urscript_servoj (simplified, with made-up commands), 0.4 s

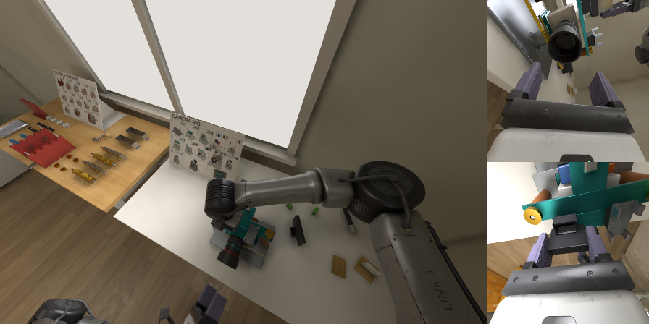R joints 89 4 -102 104 -94 79 117, 387 90 245, 0 0 -100, -28 -96 0, 57. L joints 7 44 -100 129 -89 -77 -25, 191 94 139, 94 -34 -4, -14 -48 87, 82. Torso joints 457. Base. Camera 233 12 778, 59 9 -80, 16 -99 0
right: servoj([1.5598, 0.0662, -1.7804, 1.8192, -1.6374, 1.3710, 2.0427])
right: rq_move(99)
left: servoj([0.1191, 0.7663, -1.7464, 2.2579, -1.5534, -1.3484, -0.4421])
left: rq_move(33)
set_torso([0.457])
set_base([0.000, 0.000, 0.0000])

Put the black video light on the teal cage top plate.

right: servoj([1.5572, 0.0658, -1.7828, 1.8180, -1.6402, 1.3689, 2.0426])
right: rq_move(59)
left: servoj([0.1190, 0.7666, -1.7466, 2.2591, -1.5535, -1.3485, -0.4430])
set_base([0.000, 0.000, 0.0002])
